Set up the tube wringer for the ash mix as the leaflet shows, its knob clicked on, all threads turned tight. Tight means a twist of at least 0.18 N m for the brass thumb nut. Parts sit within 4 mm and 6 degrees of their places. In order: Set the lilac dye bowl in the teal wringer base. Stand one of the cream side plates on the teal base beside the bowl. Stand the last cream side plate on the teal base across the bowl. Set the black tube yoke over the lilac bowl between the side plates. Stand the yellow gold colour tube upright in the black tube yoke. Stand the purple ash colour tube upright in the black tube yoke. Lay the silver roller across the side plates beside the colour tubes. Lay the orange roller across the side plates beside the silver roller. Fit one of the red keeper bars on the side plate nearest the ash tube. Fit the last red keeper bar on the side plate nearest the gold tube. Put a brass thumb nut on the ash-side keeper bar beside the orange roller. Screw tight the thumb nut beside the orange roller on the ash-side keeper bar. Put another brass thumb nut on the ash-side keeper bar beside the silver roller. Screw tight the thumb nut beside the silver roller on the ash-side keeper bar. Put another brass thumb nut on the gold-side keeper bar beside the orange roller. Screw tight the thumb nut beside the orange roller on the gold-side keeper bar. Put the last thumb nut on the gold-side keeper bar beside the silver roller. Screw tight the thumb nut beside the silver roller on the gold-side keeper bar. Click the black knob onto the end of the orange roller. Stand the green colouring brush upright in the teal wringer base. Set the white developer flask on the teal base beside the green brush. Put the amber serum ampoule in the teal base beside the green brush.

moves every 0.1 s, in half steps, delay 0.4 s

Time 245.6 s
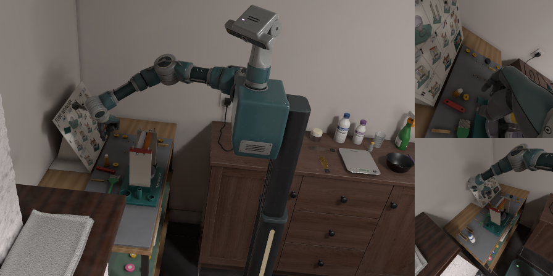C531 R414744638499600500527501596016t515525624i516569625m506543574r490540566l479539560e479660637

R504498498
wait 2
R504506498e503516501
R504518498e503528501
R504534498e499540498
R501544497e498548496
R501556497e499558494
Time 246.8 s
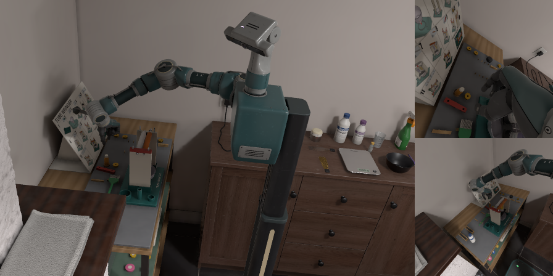C531 R414750638499600500527501596016t515525624i516569625m506543574r490540566l479539560e479667638

R502544499e498550496
R502544499e499550498
R502544499e499550498
R504542498e499548498
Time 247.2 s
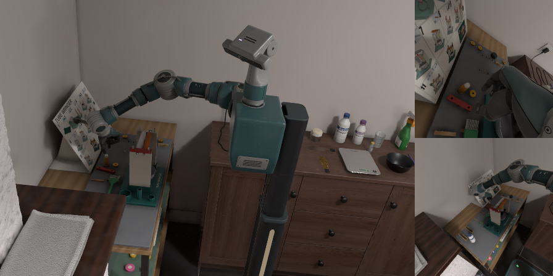C531 R414762638499600500527501596016t515525624i516569625m506543574r490540566l479539560e479678637

R503532496e500540500
R501516497e499526498
hold
hold
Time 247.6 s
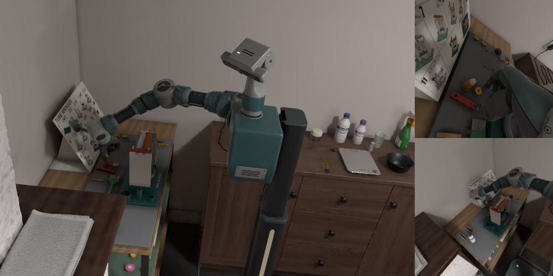C531 R414771638499600500527501596016t515525624i516569625m506543574r490540566l479539560e479688637

hold
R504500498
hold
R504508498
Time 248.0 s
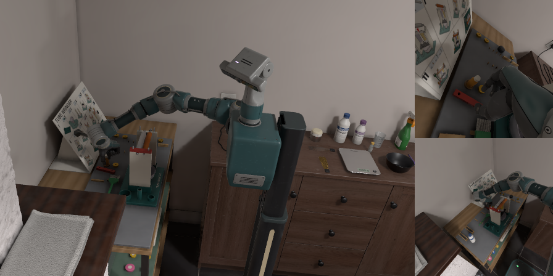C531 R414776638499600500527501596016t515525624i516569625m506543574r490540566l479539560e479693638

R502526499
R502542499
R502546499
R503544496
R504536498501498502500
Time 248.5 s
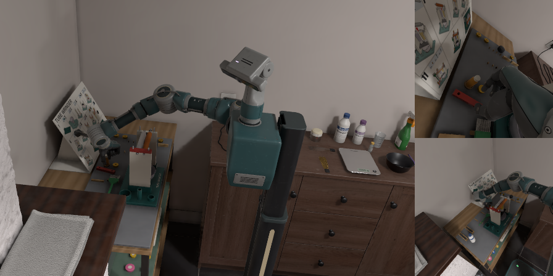C531 R414776638499600500527501596016t515525624i516569625m506543574r490540566l479539560e479693638

R504524498
R502510499
hold
hold
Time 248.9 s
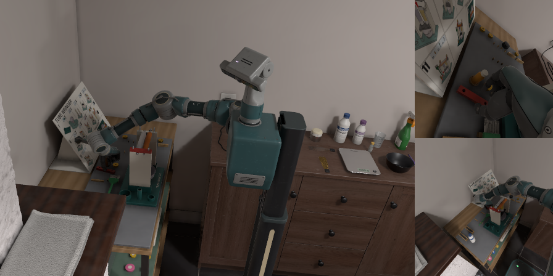C531 R414786639499600500527500596016t515525624i516569625m506543574r490540566l479539560e479699635

R504498498
Rt500505500i500497501
hold
Rt500505500i500496500
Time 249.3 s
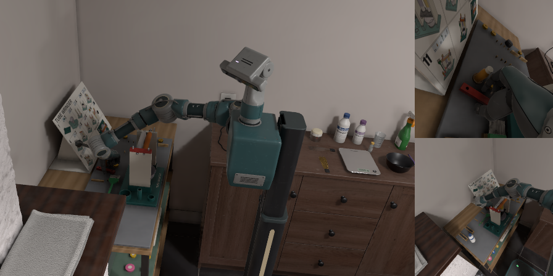C531 R414789638498600500526500596016t515525624i516569625m506543574r490540566l479539560e479701633

Rt500504500i500494500
Rt500504500i500494500
Rt500504500i500494500
Rt500505500i501493500
Rt500503499i500496499
